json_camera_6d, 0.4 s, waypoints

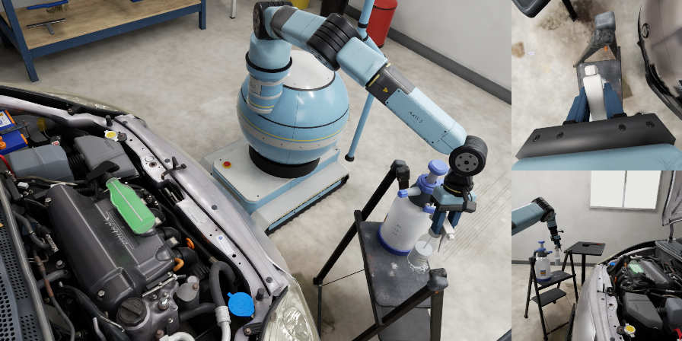R 508 156 1128, -6 86 51, -99 0 -12, 28. Camera 1721, 9 -68 -72
{"arm": {"position": [0.508, 0.156, 1.128], "rotation": [0.103, 0.510, -0.854, -0.993, 0.005, -0.118], "gripper": 0.028}}

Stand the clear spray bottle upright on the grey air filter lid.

{"arm": {"position": [0.502, 0.152, 1.125], "rotation": [0.104, 0.508, -0.855, -0.993, 0.004, -0.118], "gripper": 0.000}}
